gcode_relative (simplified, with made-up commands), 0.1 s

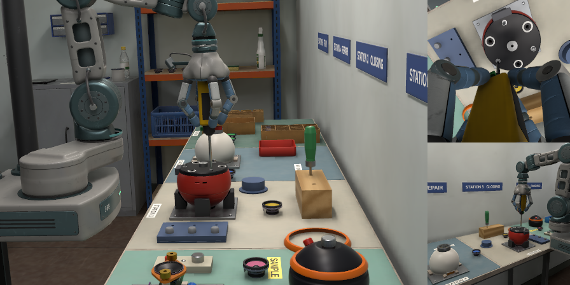R 382 183 238, 2 -2 -100, 92 38 1, 38, tips 0 -29 156, 28 0 156, 0 29 157, -30 0 157. Base. Camera 505 -1195 467, -8 98 -20, 100 7 -4

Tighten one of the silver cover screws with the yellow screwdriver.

G91 G1 X0.0 Y0.0 Z0.0 A0.0 B0.0 C0.0 S23.5
